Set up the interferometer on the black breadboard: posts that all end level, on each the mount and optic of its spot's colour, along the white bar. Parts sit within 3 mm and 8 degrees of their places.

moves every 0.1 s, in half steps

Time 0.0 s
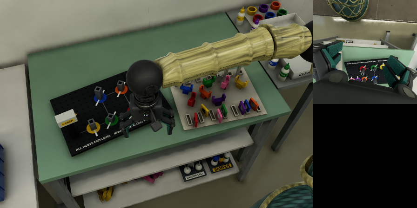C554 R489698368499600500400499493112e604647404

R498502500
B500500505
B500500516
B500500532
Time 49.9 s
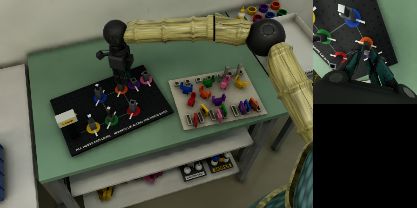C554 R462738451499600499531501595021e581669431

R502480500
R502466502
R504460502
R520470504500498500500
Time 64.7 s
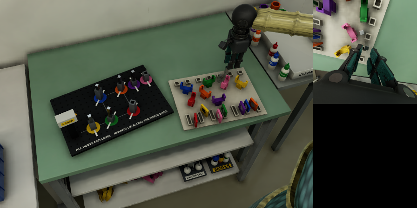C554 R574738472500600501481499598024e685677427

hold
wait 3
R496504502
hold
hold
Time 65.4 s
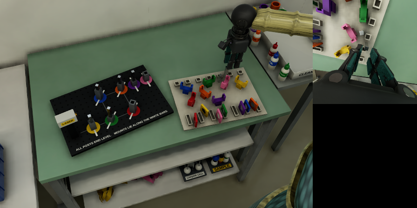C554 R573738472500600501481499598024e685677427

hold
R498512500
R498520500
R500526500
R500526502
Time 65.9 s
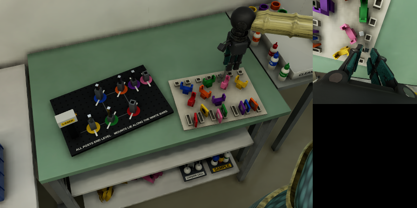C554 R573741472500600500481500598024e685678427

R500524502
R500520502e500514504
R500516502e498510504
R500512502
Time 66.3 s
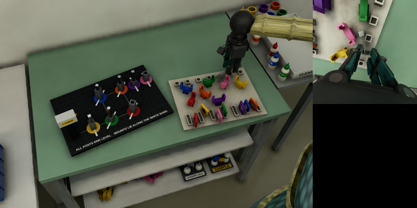C554 R573745472500600500481500598024e685680428

hold
hold
R498502500500500500484
hold
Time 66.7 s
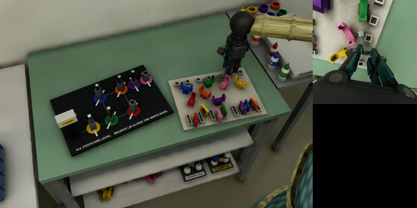C554 R573745472500600501481499598022e685680428

hold
R500504502
hold
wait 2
R500492502
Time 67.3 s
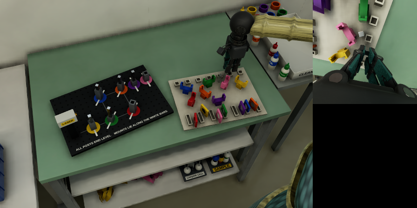C554 R573745472500600500481500598011e685680428

R498478502
R490458501
R478442500
R452434499500496498500
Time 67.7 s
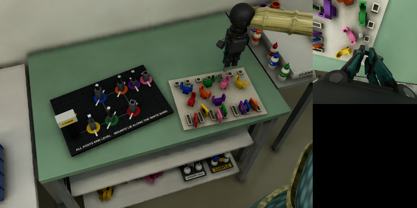C554 R570735472500600501481499598011e683676428

R426436498500492498500
R406452498500492498500
R394468497500490500500e411474527
R390486496500490502500
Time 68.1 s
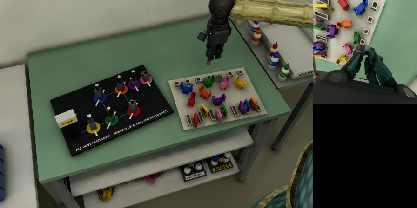C554 R549725471501600500474500597011e666668433

R388498496500490502500
R386502496500490500500
R386504496502490500500
R388506496502488502500
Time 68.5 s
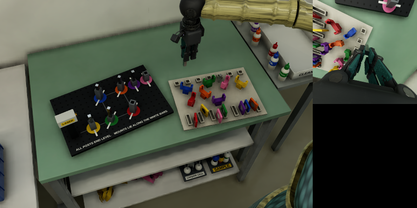C554 R524725469501600500467500594011e643665437

R390504496500488502500
R388502498500490502500
R386506496502490500500
R394518497502490500500
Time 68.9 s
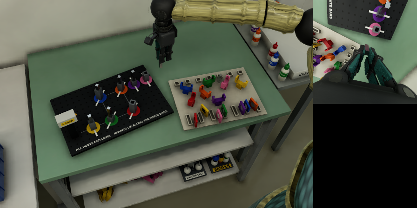C554 R500725468501600500459500591011e619665438

R408530498500492502500
R436532499500494502500
R462526500502496502500
R486514501
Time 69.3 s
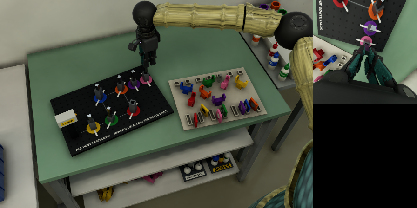C554 R487731467501600500456500590011e604668437

R498506502
hold
hold
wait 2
R504502502
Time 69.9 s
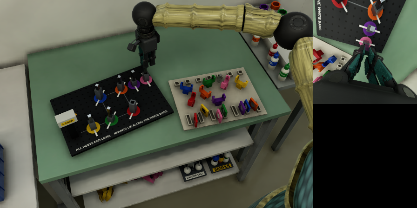C554 R487731467500600501456500590011e604668437

R506500501
hold
hold
R502502502
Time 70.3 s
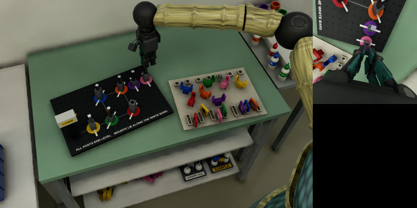C554 R487730467500600501456500590011e604668438

hold
R502504502
R502508502
R502512502498500500500
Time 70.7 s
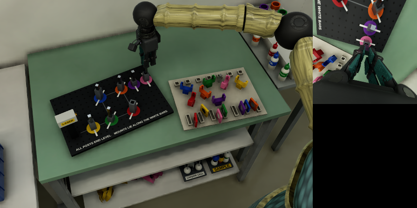C554 R487731467500600501456500590011e604668438

R502514500e500512504
R502514500
R502512500
R502512502
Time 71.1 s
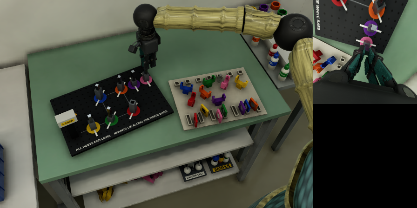C554 R487734467500600500456500590011e604670438

R502514502
R502514502
R502512500
R502512500
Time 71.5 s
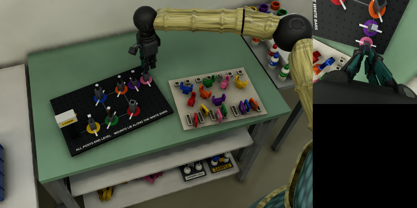C554 R487736467500600500456500590011e604671439

R502514502
R502512502
hold
hold
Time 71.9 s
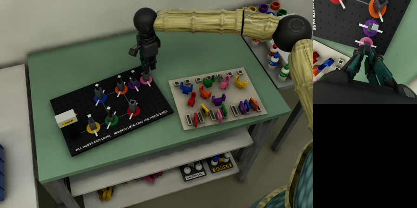C554 R487738467500600500456500590011e604672439

R502504500500500500510
hold
hold
hold
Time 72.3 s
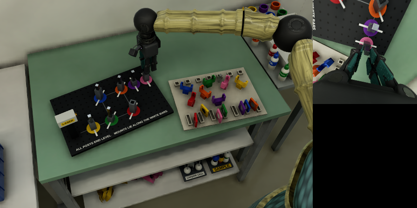C554 R487738467500600500456500590021e605672439

hold
hold
hold
hold
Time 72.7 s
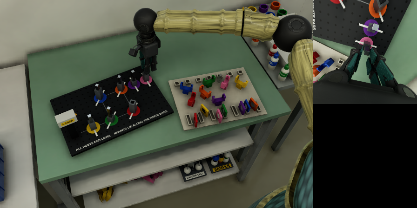C554 R487738467500600500456500590021e604672439

hold
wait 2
R502492502
R502480502
R502466500
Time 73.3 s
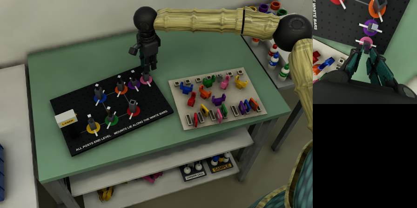C554 R487735467500600500456500590021e604671439

R504462500
R518470500
R539486496500502500509
R567496493
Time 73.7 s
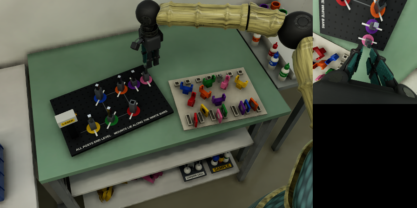C554 R491729467500600500456500590022e609668438

R590502489500502500500
R604502487
R610502485498502500500
R612504486498504500500
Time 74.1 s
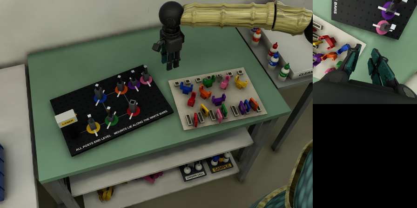C554 R512729464500600501457499590030e630666439

R610508485
R606520485e606516489
R602534487498502498500e600524488
R598548488e596528486
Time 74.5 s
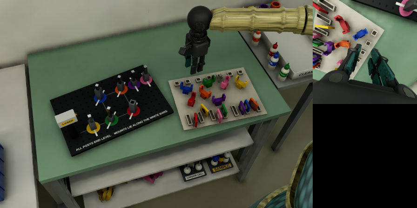C554 R536732461500600501459499591030e654669436

R586550489
R561544492500502498500
R537530496
R516516498
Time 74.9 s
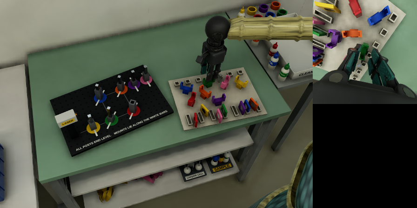C554 R550740459500600501460499592030e667674434

R506506501498500500500
hold
hold
hold
hold
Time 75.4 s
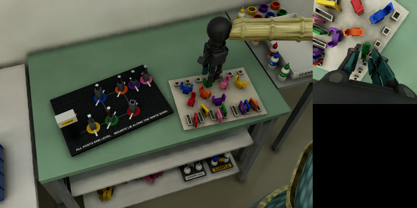C554 R551741459500600500460500592030e668674434

R498504502
R496504502
hold
hold
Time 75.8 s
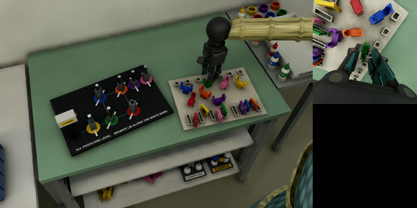C554 R550741459500600500460500592030e668674434

hold
R500514500
R500526500
R500532502
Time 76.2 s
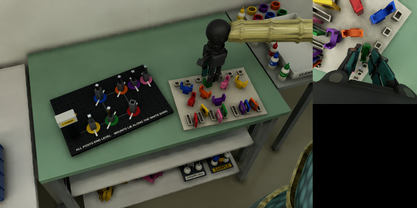C554 R550744459500600500460500592030e668675434

R498530502
R498528502
R500524502
R500518502
